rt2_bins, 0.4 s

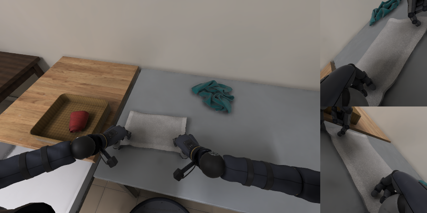R 381 -59 818, 15 9 -99, 85 49 17, 19, tips 15 24 124, 15 71 125, 6 43 74, -10 40 66, -22 39 60. L 401 184 818, 12 -7 -99, -85 50 -14, 19, tips 14 -23 124, 15 -71 125, 6 -43 74, -10 -41 66, -22 -39 60. Base. Head 4 52. Camera 123 5 1448, 62 4 -79, 7 -100 0

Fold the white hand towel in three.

0 128 128 127 126 131 126 253 128 139 125 129 117 126 128 128 125 128 128 126 129 128 126 128 128 127 130 131 128 255 129 114 125 130 143 124 128 128 125 128 128 126 129 128 126 128 128 128 128 128
